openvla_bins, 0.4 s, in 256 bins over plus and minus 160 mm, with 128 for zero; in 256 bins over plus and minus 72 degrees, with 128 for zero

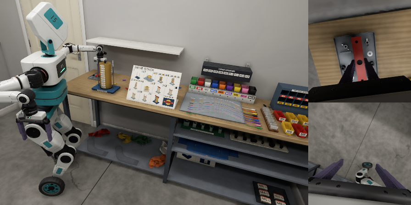R -649 199 1061, -7 88 46, -100 -7 -3, 128. L -570 -321 2052, -7 88 46, 96 19 -22, 36. Base. Camera 750, 7 -88 -46

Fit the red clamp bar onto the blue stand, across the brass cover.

128 128 128 128 128 128 255 121 149 77 128 124 126 44 128 128 128
